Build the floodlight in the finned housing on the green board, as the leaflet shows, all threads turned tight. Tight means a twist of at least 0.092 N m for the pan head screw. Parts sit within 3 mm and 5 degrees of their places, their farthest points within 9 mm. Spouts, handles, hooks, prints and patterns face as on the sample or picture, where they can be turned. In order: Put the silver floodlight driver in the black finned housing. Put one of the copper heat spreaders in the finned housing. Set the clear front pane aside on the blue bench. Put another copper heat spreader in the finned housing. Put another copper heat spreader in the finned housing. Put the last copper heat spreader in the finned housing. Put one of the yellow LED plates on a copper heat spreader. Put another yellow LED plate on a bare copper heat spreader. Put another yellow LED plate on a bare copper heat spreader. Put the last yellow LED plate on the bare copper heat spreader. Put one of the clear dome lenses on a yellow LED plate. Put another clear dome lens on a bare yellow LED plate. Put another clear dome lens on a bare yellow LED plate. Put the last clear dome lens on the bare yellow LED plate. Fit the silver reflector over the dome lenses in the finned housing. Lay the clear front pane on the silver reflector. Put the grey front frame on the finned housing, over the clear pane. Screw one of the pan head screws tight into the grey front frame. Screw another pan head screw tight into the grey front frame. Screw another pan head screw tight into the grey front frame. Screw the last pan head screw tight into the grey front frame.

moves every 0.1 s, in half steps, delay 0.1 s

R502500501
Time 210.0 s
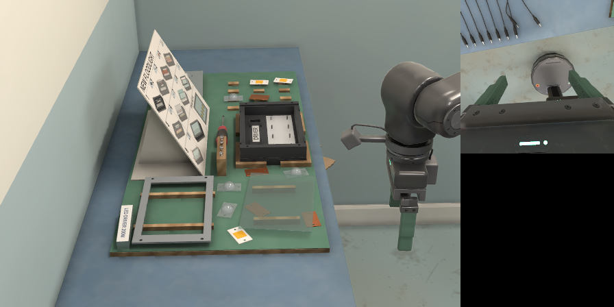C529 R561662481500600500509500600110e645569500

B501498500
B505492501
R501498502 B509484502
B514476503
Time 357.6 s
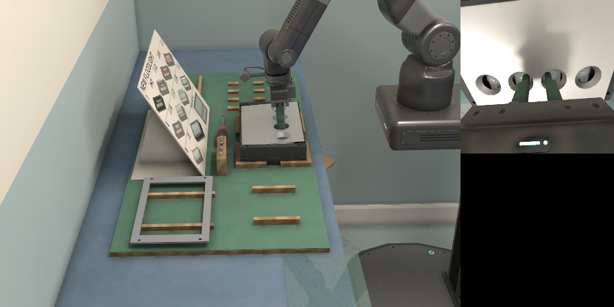C529 R524716678507600500500500600026e559573671

R502498502
hold
hold
hold
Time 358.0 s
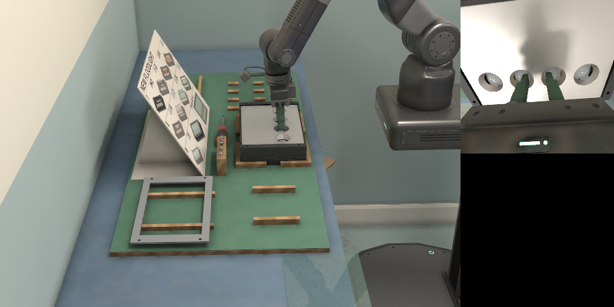C529 R525716678507600500500500600030e559573671

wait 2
R502480500
R501460496500500502530
R502440489501500504500
R503430485499500506500
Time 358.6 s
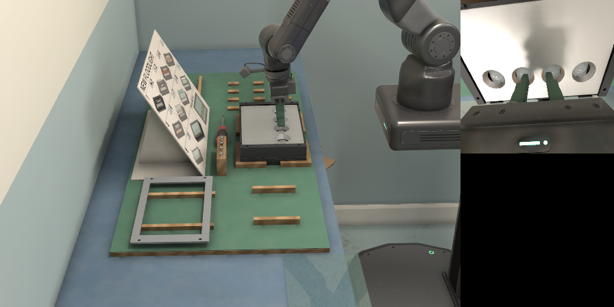C529 R524712677506600500500500600030e562570672

R505450483499500508500
R505478483501500508500
R502494487501500504500
R501498494
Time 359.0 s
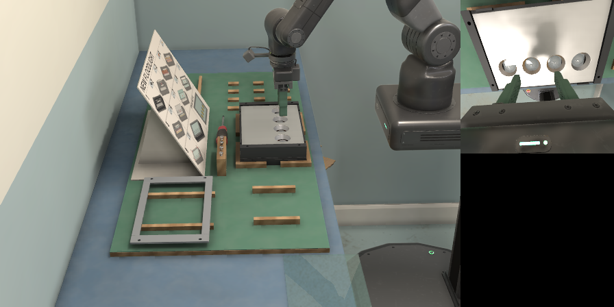C529 R525701674501600500500500600060e573564672

hold
hold
hold
R498498502 B499501500
R495498505 B497502500
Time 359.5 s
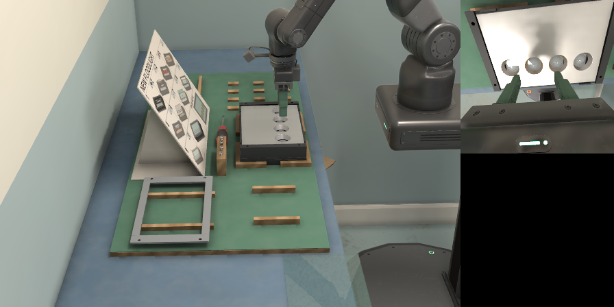C529 R525701673500600500500500600060e573564672

R491500508 B495504500
R490500510 B493505500
R486498513 B492506500
R482498515 B490507500
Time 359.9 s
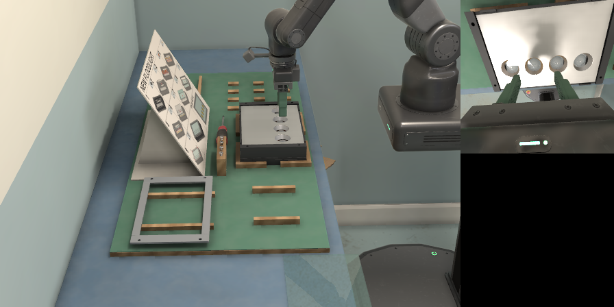C529 R525701673500600500500500600060e574564671

R479498518 B489508500
R479498518 B489509500
R479500518500500502500 B489509500
R479500518 B488509500
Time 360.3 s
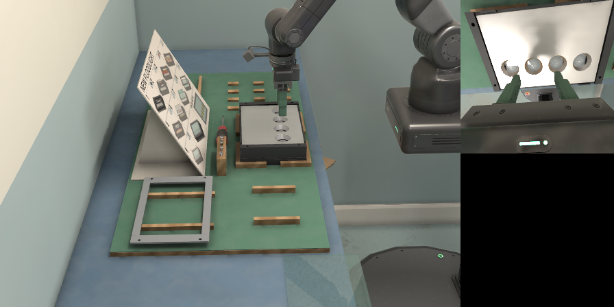C529 R525701673500600500500500600060e576565669

R479498518 B488509500
R481498518 B489509500
R480498516 B490508500
R484500513 B491507500
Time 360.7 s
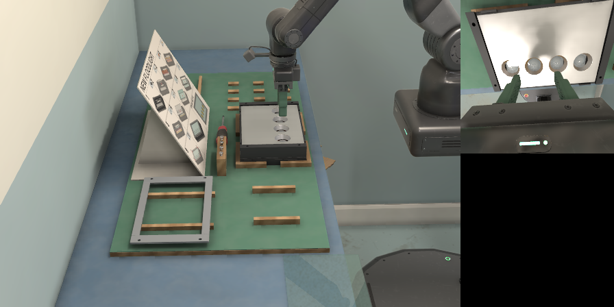C529 R525701673500600500500500600060e578567667

R488500510 B493505500
R491498508 B494504500
R493498507 B496503500
hold
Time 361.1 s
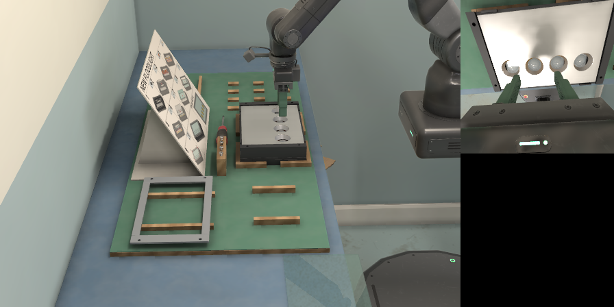C529 R525701673500600500500500600060e580568666

hold
hold
hold
R507496481499500506500
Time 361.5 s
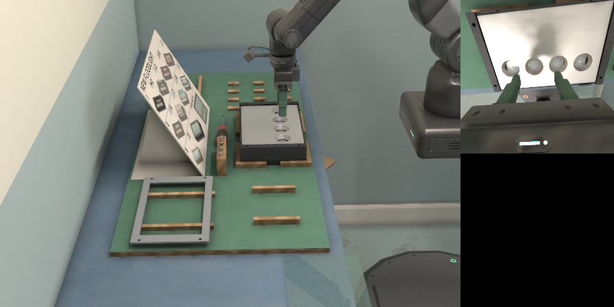C529 R525701673500600500500500600060e580568666

R512494455496498513496
R521490425493496519500
R526490404490496524493
R528490394488494524500
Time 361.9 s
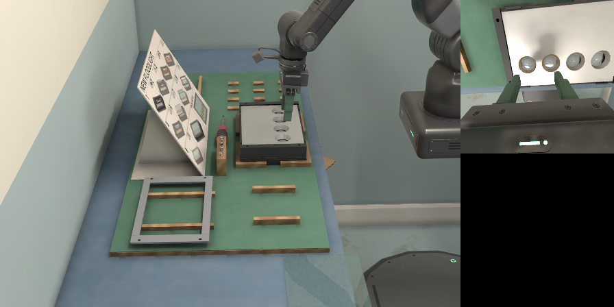C529 R528700660489599497498503600055e585565662

R530492393484494523497
R530496391482494524500
R530498391479494522497
R530498391477494518500
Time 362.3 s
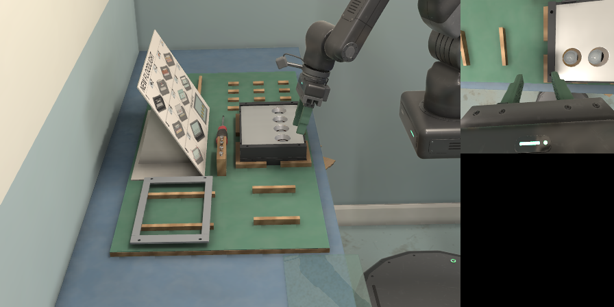C529 R534699636471595485492514599047e594562653

R530500391476494516500
R530504391476494514500
R533506389474494513494
R535508386471494511500
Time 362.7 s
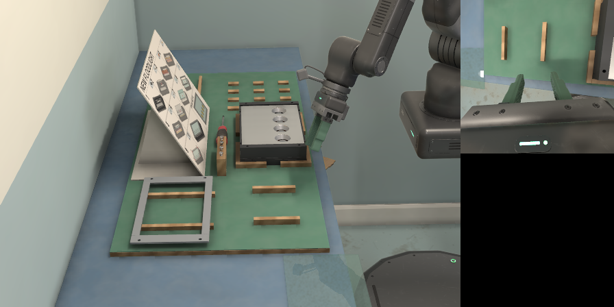C529 R540699613462586467485529594041e598564643

R534508384469496509500
R535512386467502506500
R534514391464512502494
R532516391461516499500
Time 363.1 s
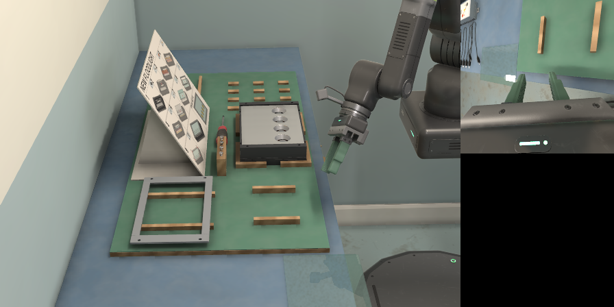C529 R547702588457574449484549585035e600569629

R532516391459516499500
R530518393460516501500
R530522395460516501495
R530524395458516501500
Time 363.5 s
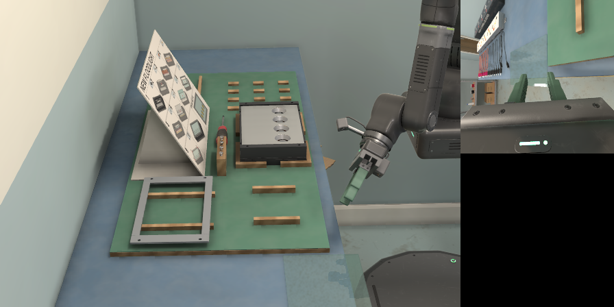C529 R554706563449556435494573568030e603580610

R530524395456516502497
R531524397454518502500
R531526399452518502497
R531528399448516503500
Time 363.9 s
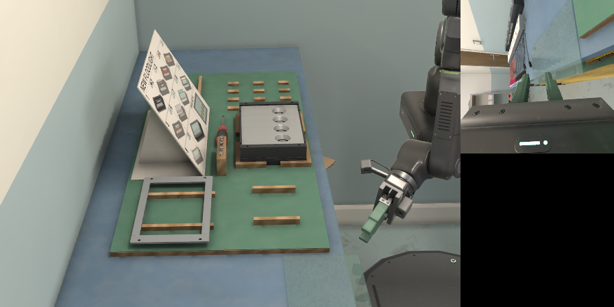C529 R560712540439532427500592540024e611598590

R528528404446516503500
R521524425454514504500
R516516451468510504500
R508506476482504501500
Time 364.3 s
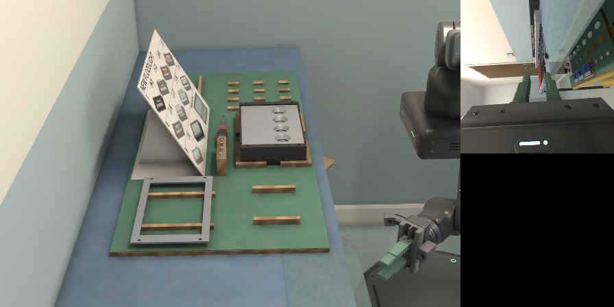C529 R566718521430504429500600505024e621622576

hold
R498498502500500500500
hold
R498502500500500500497
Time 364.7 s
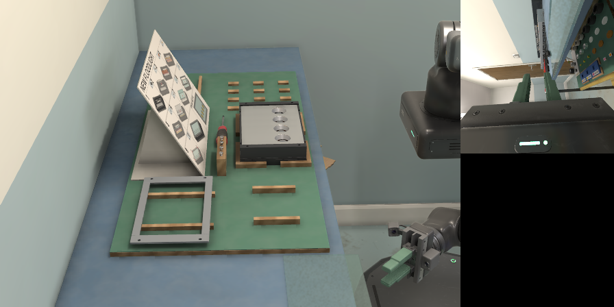C529 R566718519429500429500600500024e623626574

R496516501
R492534503
R487546504
R484546503
